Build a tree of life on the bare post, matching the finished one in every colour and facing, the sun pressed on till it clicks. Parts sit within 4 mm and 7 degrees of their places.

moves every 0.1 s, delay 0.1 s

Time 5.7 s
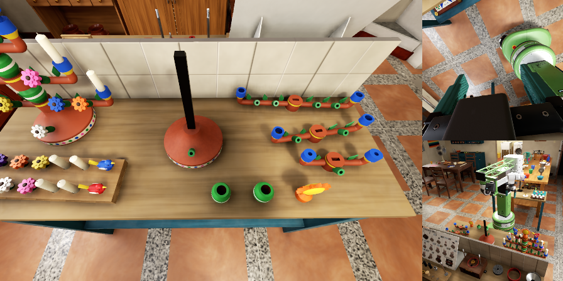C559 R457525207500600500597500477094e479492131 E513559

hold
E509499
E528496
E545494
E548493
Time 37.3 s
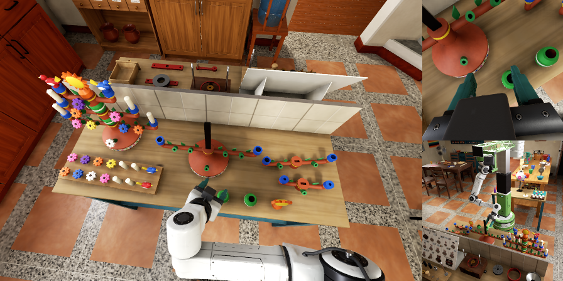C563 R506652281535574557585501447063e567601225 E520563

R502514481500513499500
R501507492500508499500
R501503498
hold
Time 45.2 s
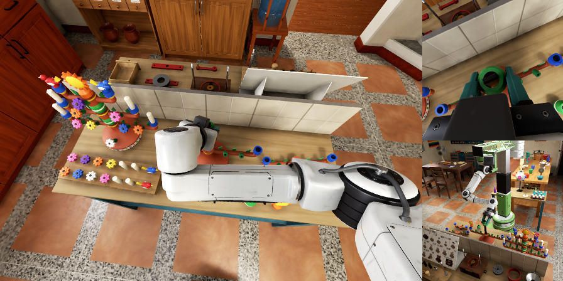C563 R500616321525574563593500463045e567572261 E520563

R500546499e494514490
R499544499e493514491
R499534500e494511493
R500524499e496507495
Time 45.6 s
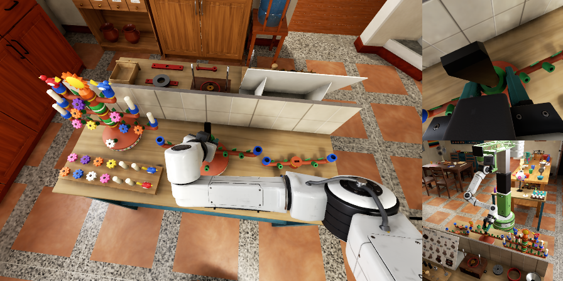C563 R500636321525574563593500463045e565578257 E520563

R500515499
R500509499
R500504500
R500501500
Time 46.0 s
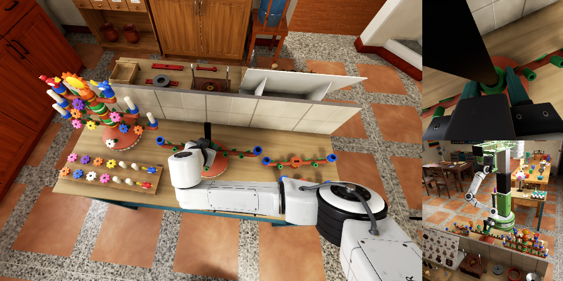C563 R500643321525574563593500463045e563581256 E520563

hold
hold
R500500500
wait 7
R500500500500500500517
hold
hold
hold
hold
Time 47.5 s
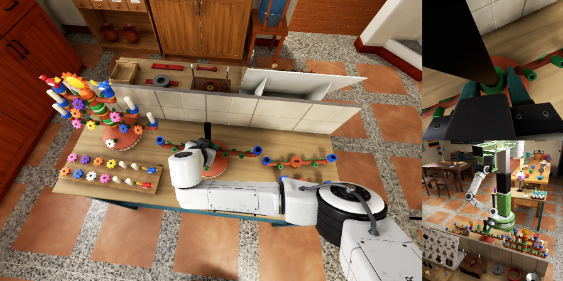C563 R500644321525574563593500463052e563581256 E520563

hold
R499497498
R498491493
R496485488
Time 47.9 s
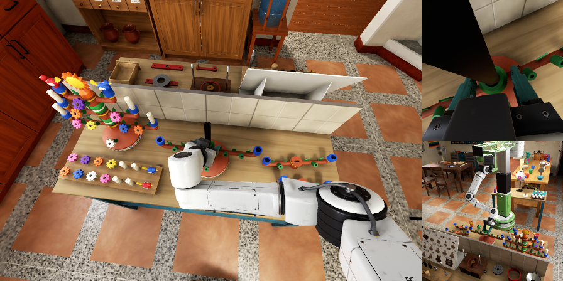C563 R500643320525574563593500463062e563581256 E520563

R495482484
R497480481499499501488e507498499
R508480477496496502500e522494495
R521481475492493502500e538490490
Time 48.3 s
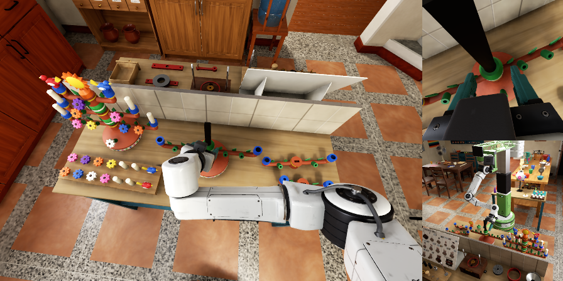C563 R499635313523575562594501465062e565581255 E520563

R535482479491490502500e551485485
R545484484491489502500e558478481
R551488490492489502500e559473477
R553492496494490501500e555470475
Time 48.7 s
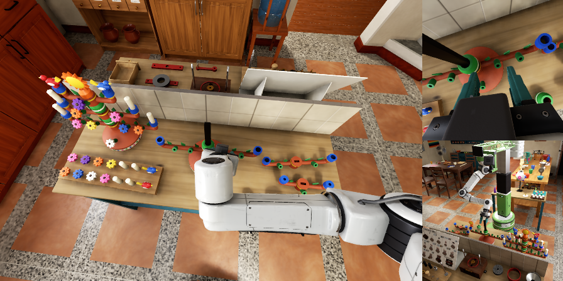C563 R514628305512582555598500478050e584574249 E520563

R554496501496492500500e549470474
R555499503498493500500e544472470
R555503504500494500500e538475468
R554506505501494500500e533478467
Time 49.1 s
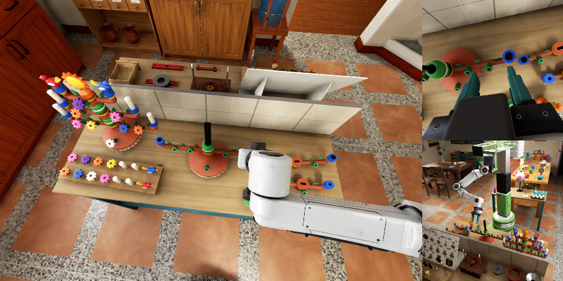C563 R536627305505585553599500490050e605562238 E520563

R553510506502495500500e527482468
R553513506502496500500
R553516505503497500500
R552518504504498500500e513497468
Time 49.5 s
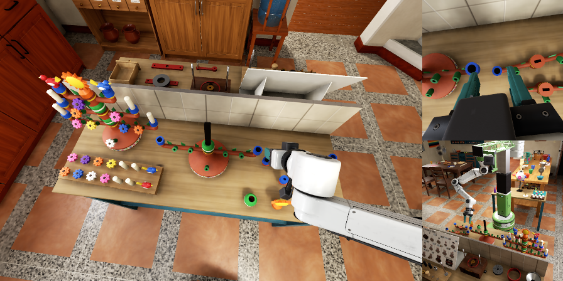C563 R558631308502583555600500497050e617555225 E520563

R550521502505498500500e509502469
R548523501505498500500e505508470
R545526499505498500500e502513471
R540525499505498500500
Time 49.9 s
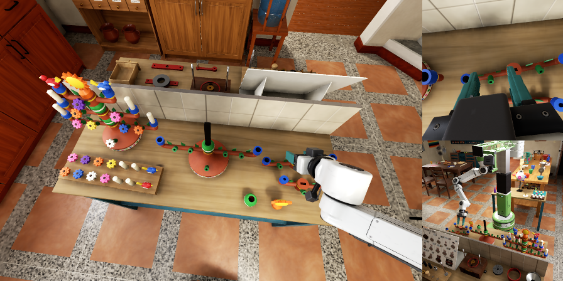C563 R579641309500580561600501500050e621556212 E520563

R529521498504497500500
R517514498502497500500
R507507499501498500500
R502502500
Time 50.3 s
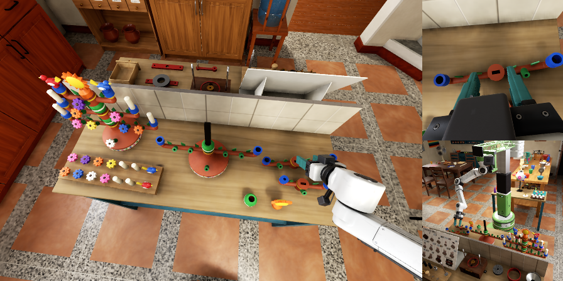C563 R590648308497577564600500504050e620560204 E520563

hold
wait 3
R500499501
hold
hold
